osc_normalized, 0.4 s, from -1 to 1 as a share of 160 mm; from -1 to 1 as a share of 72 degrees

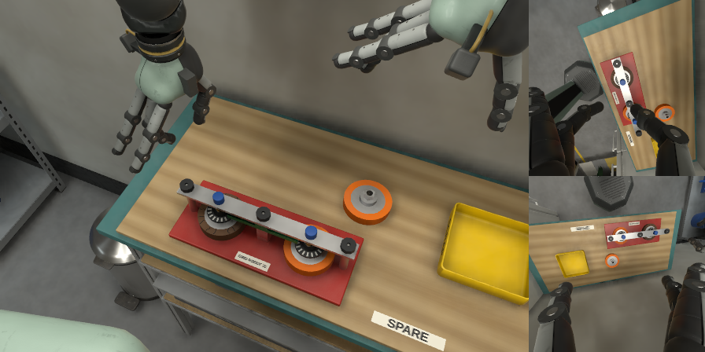R 454 -339 496, 12 16 -98, 28 94 19, 126, tips 0 -76 145, 23 100 132, 0 74 147, -23 100 132. L 516 -15 323, -1 1 -100, 79 -61 -1, 38, tips 0 29 145, 23 -101 131, 0 -27 147, -23 -101 131. Base. Camera 80 -229 838, 57 12 -82, 16 -99 -4

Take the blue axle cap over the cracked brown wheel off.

[-0.133, -0.278, -0.036, 0.062, -0.036, -0.043, -1.00, 0.000, 0.000, 0.000, 0.000, 0.000, 0.000, 0.000, 0.000, 0.000, 0.000, 0.000, 0.000, 0.000, 0.000, 0.000, 0.000, 0.000, 0.000, 0.39, 0.000, 0.000, 0.000, 0.000, 0.000, 0.000, 0.000, 0.000, 0.000, 0.000, 0.000, 0.000, 0.000, 0.000, 0.000]
